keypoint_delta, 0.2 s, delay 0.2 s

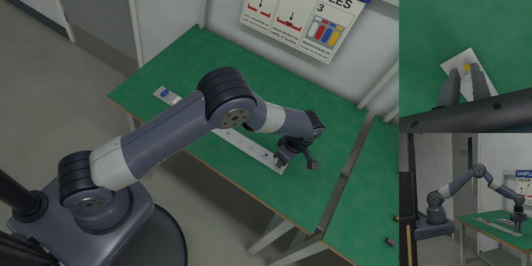R 340 812 420, 0 100 0, -76 0 -65, 19. Base. Camera 849, 6 84 54, 100 -7 0

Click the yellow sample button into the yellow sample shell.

R499502501500499500499499501 B500500500
